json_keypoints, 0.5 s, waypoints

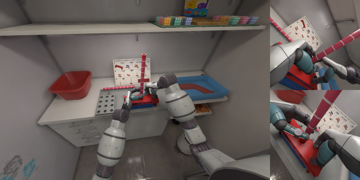R 641 -215 991, -1 0 -100, 92 40 -1, 42, tips 21 26 153, 30 88 153, 6 89 154. L 626 -138 1055, 31 -95 0, -95 -31 0, 34, tips 21 -33 153, 29 -88 155, 6 -87 155. Base. Head -8 42. Camera 114 -10 1552, 74 -10 -67, -14 -99 0
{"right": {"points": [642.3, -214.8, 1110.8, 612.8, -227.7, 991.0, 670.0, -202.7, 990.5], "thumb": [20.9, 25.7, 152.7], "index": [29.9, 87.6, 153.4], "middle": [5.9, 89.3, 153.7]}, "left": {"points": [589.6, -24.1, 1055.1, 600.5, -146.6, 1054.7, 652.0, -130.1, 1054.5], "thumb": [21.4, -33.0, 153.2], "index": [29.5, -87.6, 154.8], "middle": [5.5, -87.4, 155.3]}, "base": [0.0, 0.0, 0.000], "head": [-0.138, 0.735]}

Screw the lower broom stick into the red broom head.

{"right": {"points": [642.0, -215.6, 1095.5, 612.9, -228.6, 975.7, 669.8, -203.7, 975.3], "thumb": [22.1, 27.2, 152.6], "index": [29.9, 89.5, 154.0], "middle": [5.9, 90.2, 153.7]}, "left": {"points": [614.9, -12.6, 1053.7, 631.3, -133.3, 1053.0, 670.9, -120.8, 1052.9], "thumb": [21.5, -32.3, 153.2], "index": [29.5, -83.1, 154.5], "middle": [5.5, -82.1, 154.3]}, "base": [-0.3, -0.2, -0.001]}
